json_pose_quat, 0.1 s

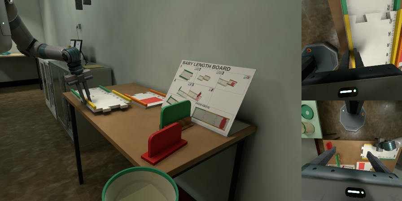R 360 36 495, 0 0 -100, 0 100 0, 128. L 397 328 45, 22 2 -98, 97 9 22, 17. Base. Camera 204 -730 383, 47 83 -31, 87 -49 1
{"right": {"position": [0.360, 0.036, 0.495], "rotation": [0.001, 0.000, -1.000, 0.001], "gripper": 0.128}, "left": {"position": [0.397, 0.328, 0.045], "rotation": [0.074, 0.670, 0.734, 0.079], "gripper": 0.017}, "base": [0.000, 0.000, 0.000]}

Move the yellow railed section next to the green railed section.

{"right": {"position": [0.360, 0.035, 0.495], "rotation": [0.002, 0.000, -1.000, 0.001]}, "left": {"position": [0.402, 0.328, 0.043], "rotation": [0.081, 0.669, 0.734, 0.085], "gripper": 0.000}}
